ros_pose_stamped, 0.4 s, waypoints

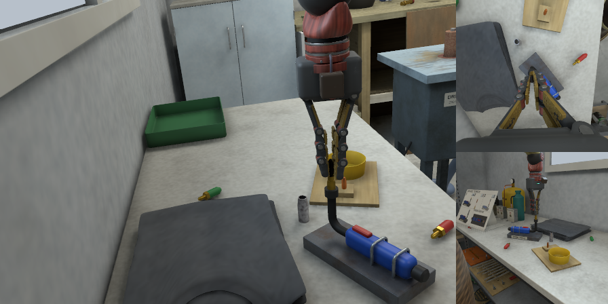R 688 -63 945, 0 0 -100, -86 51 0, 7. Camera 1091 445 1264, -37 -84 -40, -89 45 -12
pose: {position: {x: 0.6881, y: -0.0630, z: 0.9452}, orientation: {x: 0.493, y: -0.870, z: -0.001, w: 0.001}}
gripper: {position: 0.0070}

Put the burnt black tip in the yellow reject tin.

pose: {position: {x: 0.6850, y: -0.0604, z: 0.9476}, orientation: {x: 0.768, y: -0.640, z: -0.001, w: 0.001}}
gripper: {position: 0.0000}
